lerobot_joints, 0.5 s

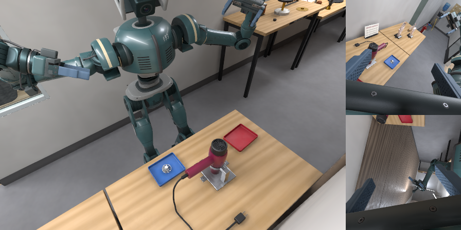R joints 58 96 -19 104 -26 84 -70, 323 -319 500, 27 85 -46, -91 6 -41, 110. L joints 47 62 20 114 -54 90 7, 331 277 521, 40 -87 -30, -85 -47 24, 110. Torso joints 424. Base. Camera 892 -322 812, -62 31 -72, 51 86 -7
{"right_j1.pos": 58.4, "right_j2.pos": 96.4, "right_j3.pos": -18.9, "right_j4.pos": 104.1, "right_j5.pos": -25.7, "right_j6.pos": 84.2, "right_j7.pos": -70.0, "right_grip.pos": 100, "left_j1.pos": 47.0, "left_j2.pos": 62.0, "left_j3.pos": 19.8, "left_j4.pos": 114.3, "left_j5.pos": -54.4, "left_j6.pos": 89.7, "left_j7.pos": 7.0, "left_grip.pos": 100, "t1.pos": 423.7, "forward.pos": 0.0, "left.pos": 0.0, "turn_left.pos": 0.0}

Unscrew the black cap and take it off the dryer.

{"right_j1.pos": 58.6, "right_j2.pos": 96.8, "right_j3.pos": -19.1, "right_j4.pos": 104.3, "right_j5.pos": -25.4, "right_j6.pos": 84.0, "right_j7.pos": -70.2, "right_grip.pos": 100, "left_j1.pos": 46.9, "left_j2.pos": 62.0, "left_j3.pos": 20.2, "left_j4.pos": 114.3, "left_j5.pos": -54.2, "left_j6.pos": 89.8, "left_j7.pos": 7.1, "left_grip.pos": 100, "t1.pos": 423.7, "forward.pos": 83.1, "left.pos": -66.0, "turn_left.pos": 3.0}
